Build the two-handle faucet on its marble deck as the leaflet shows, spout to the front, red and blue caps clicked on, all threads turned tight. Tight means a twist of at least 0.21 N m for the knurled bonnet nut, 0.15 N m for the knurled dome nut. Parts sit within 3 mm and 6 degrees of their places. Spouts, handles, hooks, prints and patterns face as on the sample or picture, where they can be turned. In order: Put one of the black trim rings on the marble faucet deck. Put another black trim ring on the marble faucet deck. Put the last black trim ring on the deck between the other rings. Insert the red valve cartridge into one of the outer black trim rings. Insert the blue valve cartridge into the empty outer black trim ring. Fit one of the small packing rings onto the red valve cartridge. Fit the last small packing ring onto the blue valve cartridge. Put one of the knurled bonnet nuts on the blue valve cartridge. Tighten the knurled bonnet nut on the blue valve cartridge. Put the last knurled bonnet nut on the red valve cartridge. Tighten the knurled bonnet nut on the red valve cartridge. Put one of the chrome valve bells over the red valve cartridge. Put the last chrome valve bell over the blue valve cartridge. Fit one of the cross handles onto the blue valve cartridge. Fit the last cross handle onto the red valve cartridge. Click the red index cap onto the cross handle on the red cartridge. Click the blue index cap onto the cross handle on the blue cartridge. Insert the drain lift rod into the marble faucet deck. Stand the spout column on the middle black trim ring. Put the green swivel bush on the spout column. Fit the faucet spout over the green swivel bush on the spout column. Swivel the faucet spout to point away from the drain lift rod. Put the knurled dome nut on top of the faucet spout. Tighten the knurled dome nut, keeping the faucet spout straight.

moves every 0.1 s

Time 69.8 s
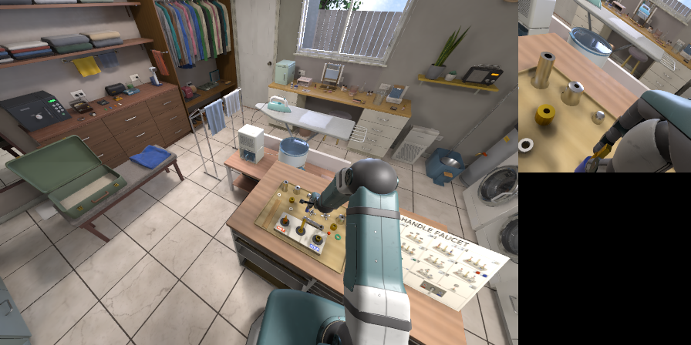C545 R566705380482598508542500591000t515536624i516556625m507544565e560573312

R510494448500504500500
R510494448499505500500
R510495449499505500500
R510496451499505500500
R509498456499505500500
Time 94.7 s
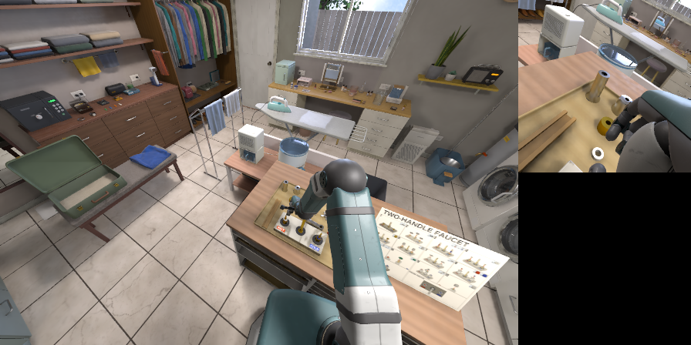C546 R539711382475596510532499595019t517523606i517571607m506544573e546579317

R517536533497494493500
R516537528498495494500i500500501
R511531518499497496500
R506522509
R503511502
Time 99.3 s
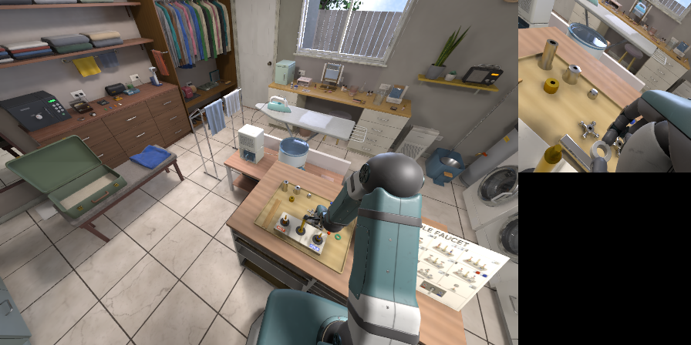C545 R567700356484598508544500590009t517529607i518562608m506545563e561564305

R525504457499508500500
R522509462500508500500
R515513475500505500500
R508514488499502500500t500502498i501494497
R504509496499501500500t500501498i501495497
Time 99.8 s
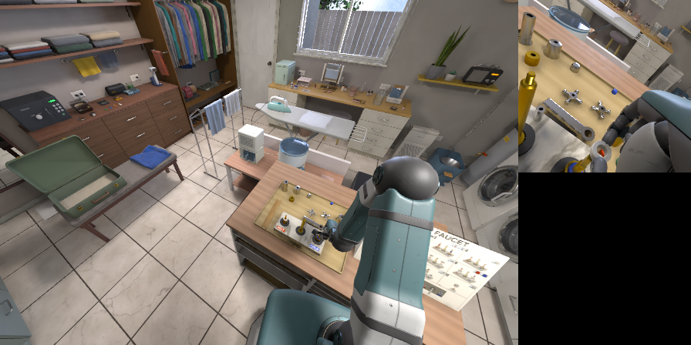C545 R575705342485599509552500585009t518529607i518562608m506545563e568566305

Rt499500499i500496498m500499501
Rm500499503
Rm500499504
R500501500
R499504501
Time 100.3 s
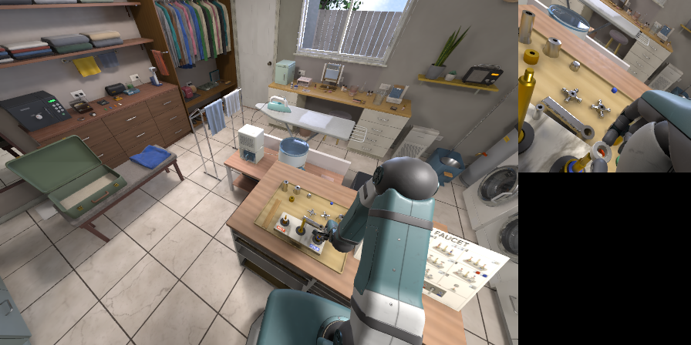C545 R575706342485599509553500585010t517528607i518562608m506544567e569566305

R498507502500499500500
R498509502
R499510501
R499509501
R499507501
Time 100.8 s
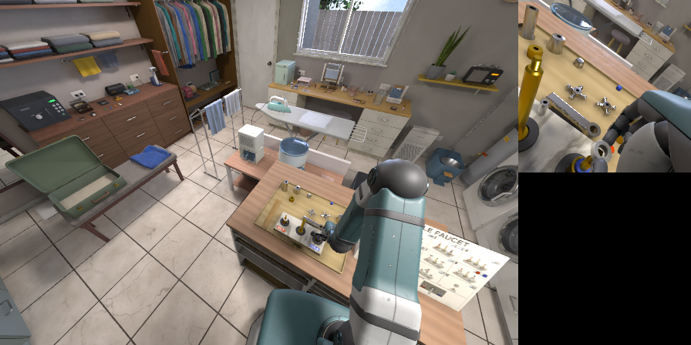C545 R575710343485599509552500586009t517528606i518561607m506544567e569571308

hold
Rt500501499m500500501
Rt500502499m500499500
Ri501496499m500500499
Rt501504499i501495499m500500498
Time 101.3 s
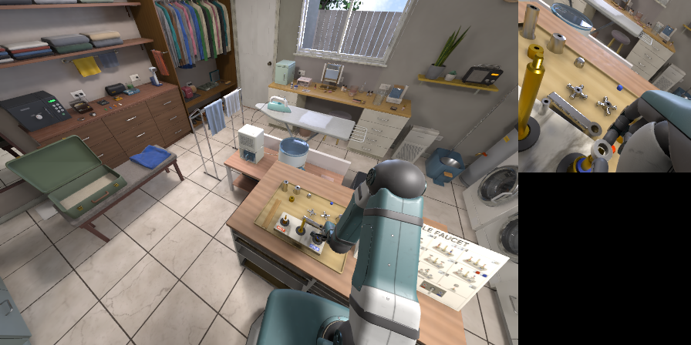C545 R574711343485598509552500586008t517529606i518561607m506544566e569571309

Rt501506498i502492497m500501498
R500502500t501507497i502491496m500501498
R500507500t500507497i501490496m500501498
R500512499i501490496
R501509499
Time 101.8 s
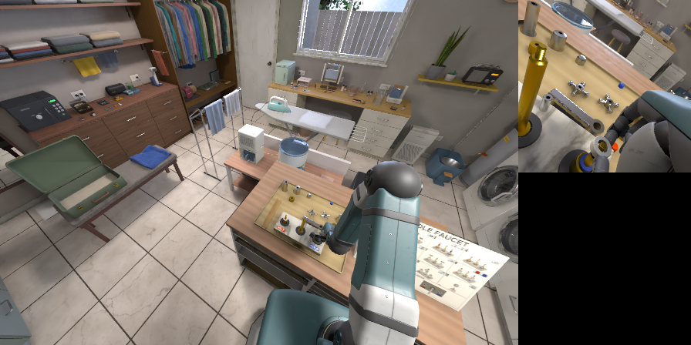C545 R574714343485598509552500585006t517532605i518560607m506545564e570574310

hold
R500502500
hold
R500501501500499499500
R501500501500498498500
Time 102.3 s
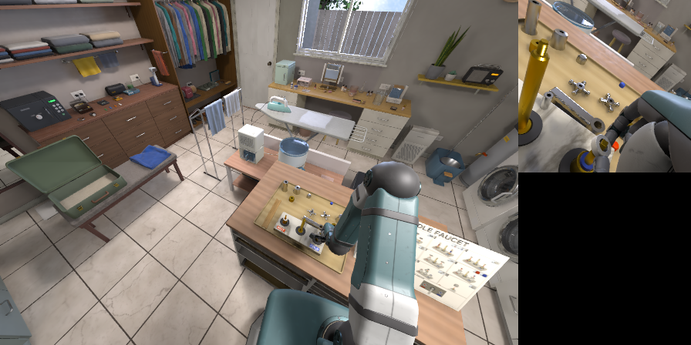C545 R574714343486599509551500586005t517533605i518560608m506545564e570575311

R501500501500496497500
R500500501499495496500
R500500501499494496500
R501500501499494495500
R501500501500494495500
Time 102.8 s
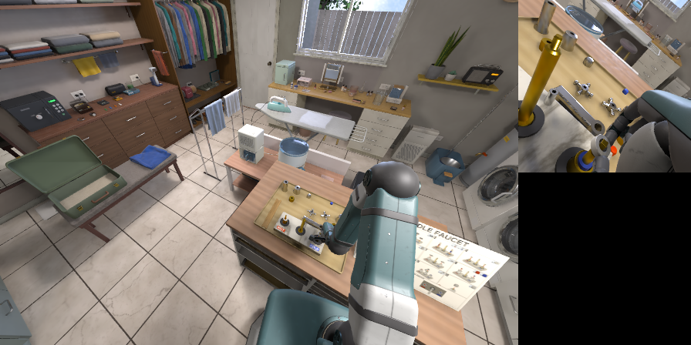C545 R575714343493600507542497591005t517533606i518560608m506545564e570574311

R500500502500494495500
R500499501499493495500
R501499501499494495500
R500499501499494495500
R500499501499494495500t501503498i501492496m500500499
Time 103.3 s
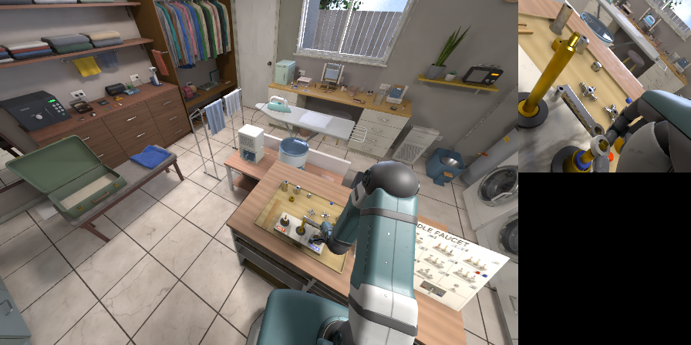C545 R575713343501600505531495595005t517533606i518560608m506545563e569574311

R500499501500494495500t501504497i501491495
R500499501500494496500
R500500501499495496500t501505497
hold
R500499501
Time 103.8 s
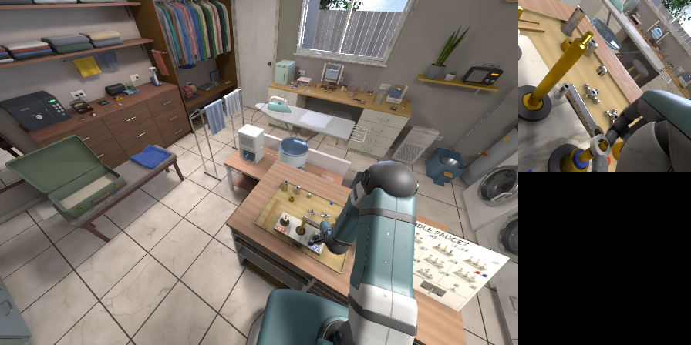C545 R575713344507600505523494597005t518532606i518560608m506545563e569574311

hold
hold
R500500500
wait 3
Rt500504498i502492496
Rt500502499i501496498
Rt500499500i500501500
Rt500497501i499503500
Rt500495500i499504500
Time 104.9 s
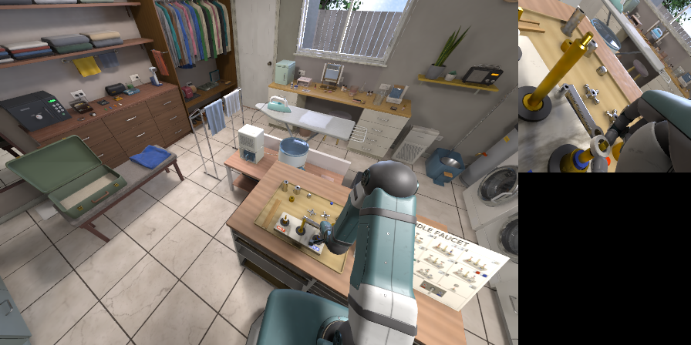C545 R575713344507600505523494597008t518530607i518562608m506545563e569574311

Rt499491499i499510499m500499504
Rt499490500m500499506
Rt499495500i499506500
Rt500499500m500500506
R500500500500501501500m500500506
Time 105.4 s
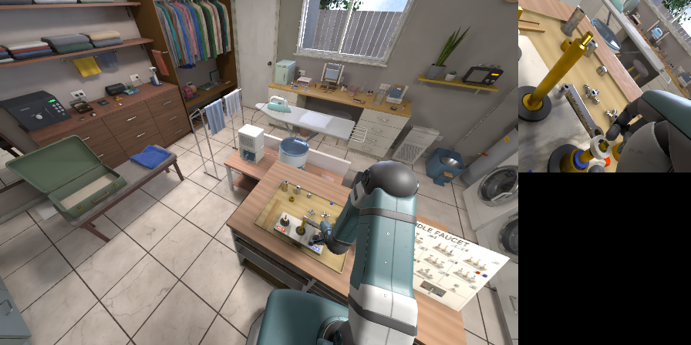C545 R575713343507600504523494597021t517522606i517571608m506544570e569574311

R500499500501503502500t500501500
R500499500501504503500
R499500500500504504500
R499500500500504504500
R500499500501504503500
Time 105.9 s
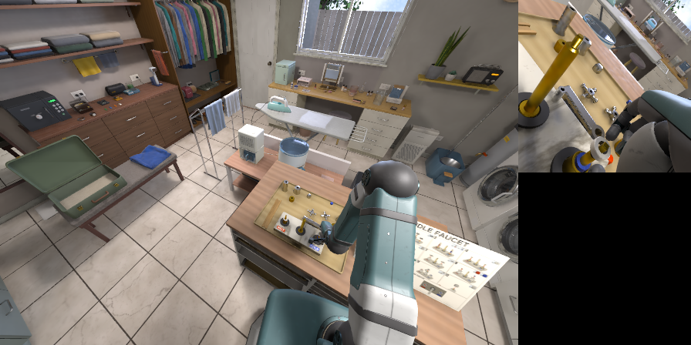C545 R575713344501600505531495595020t517522606i517571608m506544574e569574311

R500499500501505504500
R499500500501505504500
R499500500501504504500
R499500500500504503500
R500499500500505504500
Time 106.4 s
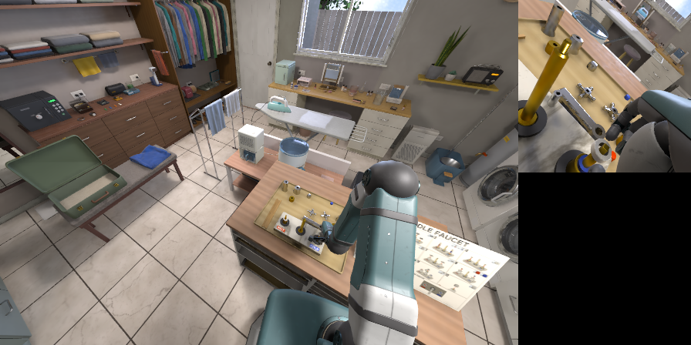C545 R574713344494600506539496592020t517522606i517571608m506544574e569574311

R500499500501505504500
R500500499501504503500
R499500499501504503500
R499500500501505504500
R499500500500505504500
